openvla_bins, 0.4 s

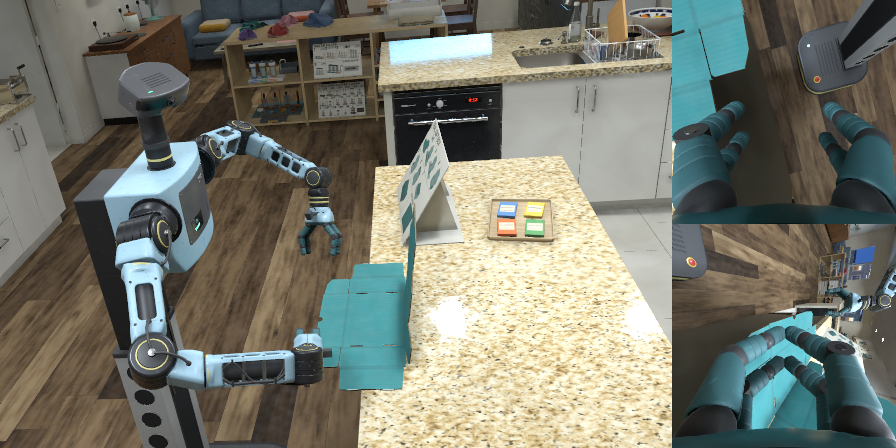R -64 287 1574, -3 0 100, -3 -100 0, 0, tips 18 -5 131, 19 8 130, -19 7 130, -19 -6 130. L -48 81 2016, 2 100 6, -93 0 37, 79, tips 19 47 131, 19 -48 131, -19 -48 131, -19 48 131. Base. Camera 1969, -10 -88 -46

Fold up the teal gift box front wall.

124 131 137 111 181 80 0 128 128 128 128 128 128 128 128 128 128 128 128 162 147 87 169 223 135 113 128 120 128 128 135 128 128 135 128 128 121 128 128 128 128
